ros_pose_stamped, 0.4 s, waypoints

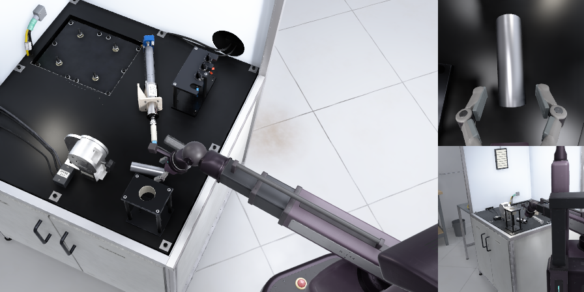R 618 496 34, 31 48 -82, 84 -55 -1, 56. Camera -81 675 1487, 43 -24 -87, -37 -93 7
pose: {position: {x: 0.6178, y: 0.4957, z: 0.0345}, orientation: {x: -0.840, y: -0.452, z: -0.263, w: 0.146}}
gripper: {position: 0.0563}

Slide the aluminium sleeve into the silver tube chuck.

pose: {position: {x: 0.6178, y: 0.4957, z: 0.0157}, orientation: {x: -0.840, y: -0.452, z: -0.263, w: 0.146}}
